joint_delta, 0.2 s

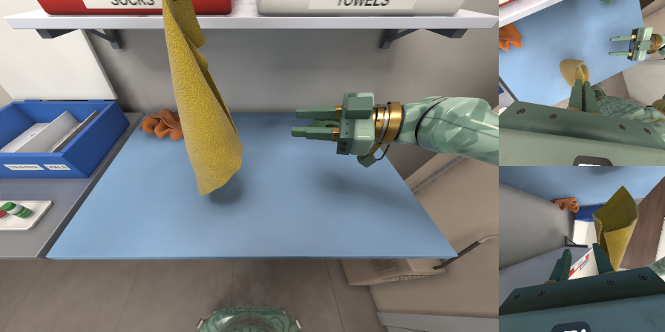R joints 94 70 -79 129 120 -22 146, 494 -104 1025, 36 90 -24, -93 32 -21, 40. L joints 158 28 -100 86 -81 112 169, 465 83 1220, 15 -25 -96, -60 -79 11, 4. Torso joints 202. Base. Head 0 50. Camera 206 0 1229, 64 0 -77, 0 -100 0

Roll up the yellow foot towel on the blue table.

L500500500500500500500496
